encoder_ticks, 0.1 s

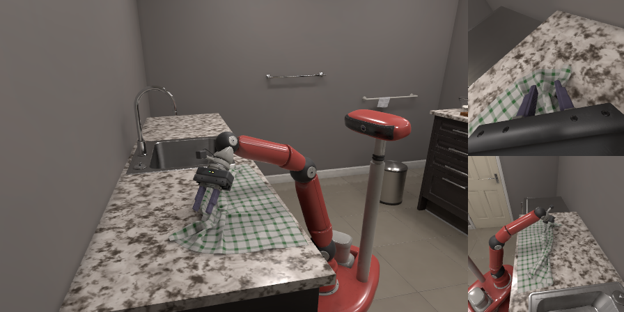R joints 65 10 39 62 21 71 -35, 557 -206 989, 73 10 -67, 12 -99 -2, 34. Torso joints 183. Camera 1134 317 1415, -77 -54 -33, -57 82 -3
2787,2161,2490,2753,2291,2857,1650,34,183

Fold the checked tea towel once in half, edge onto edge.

2789,2160,2490,2756,2295,2853,1648,34,183
